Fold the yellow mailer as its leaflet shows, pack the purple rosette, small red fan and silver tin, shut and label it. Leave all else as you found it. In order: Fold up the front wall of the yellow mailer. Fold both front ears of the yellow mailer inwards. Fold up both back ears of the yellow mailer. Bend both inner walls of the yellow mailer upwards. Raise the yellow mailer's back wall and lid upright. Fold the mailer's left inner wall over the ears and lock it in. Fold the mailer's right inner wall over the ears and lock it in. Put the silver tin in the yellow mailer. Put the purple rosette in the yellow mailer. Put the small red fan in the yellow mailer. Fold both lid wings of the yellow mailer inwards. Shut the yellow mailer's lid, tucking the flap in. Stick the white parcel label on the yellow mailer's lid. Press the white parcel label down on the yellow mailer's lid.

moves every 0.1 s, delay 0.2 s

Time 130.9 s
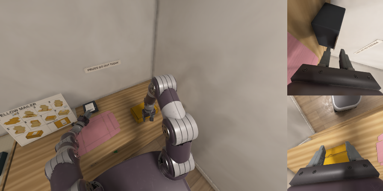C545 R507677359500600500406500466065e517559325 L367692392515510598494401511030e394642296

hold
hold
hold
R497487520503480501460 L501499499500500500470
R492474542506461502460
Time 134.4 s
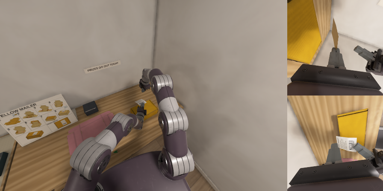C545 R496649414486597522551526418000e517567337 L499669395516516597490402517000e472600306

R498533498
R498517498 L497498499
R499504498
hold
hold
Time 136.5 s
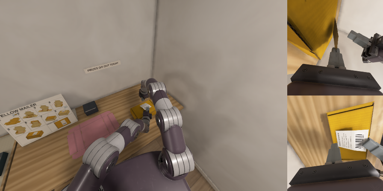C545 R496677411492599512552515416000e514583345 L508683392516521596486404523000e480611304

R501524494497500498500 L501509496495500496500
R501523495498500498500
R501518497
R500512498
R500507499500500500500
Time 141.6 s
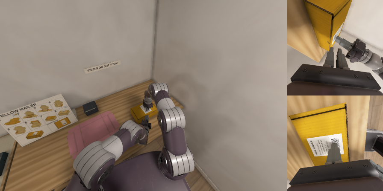C545 R506691393497600504553505415000e517583344 L505684369518529594481407532013e482601297

R499485499501500501540 L499495497500500500540
R500459499504500502540 L499488495500500500540
R500439498506500503540 L499483493500500500540
R499433498506500503530 L499481492500500500518
R499448498504500503500 L499485494
R500475499
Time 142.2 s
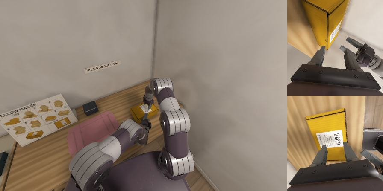C545 R506673393493599511552513416067e519571338 L505679367518529594481407532070e482597296

hold
hold
hold
hold
hold
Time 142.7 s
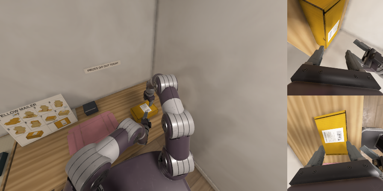C545 R506663393491599513552516416070e520563332 L505676366518529594481407532070e482594294

hold
hold
hold
hold
hold
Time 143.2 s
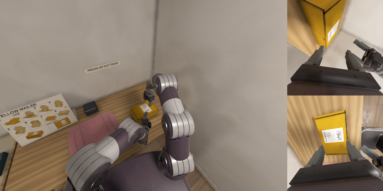C545 R506663393491599513552516416070e520563332 L505676367518529594481407532070e482594295

hold
hold
hold
hold
hold
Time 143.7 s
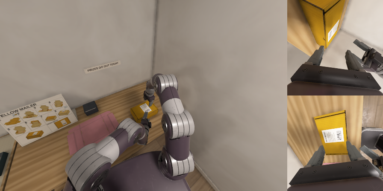C545 R506663393491599513552516416070e520563332 L505676367518529594481407532070e482594295

hold
hold
hold
hold
hold
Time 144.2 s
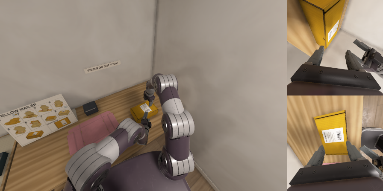C545 R506663393491599513552516416070e520563332 L505676367518529594481407532070e482594295

done
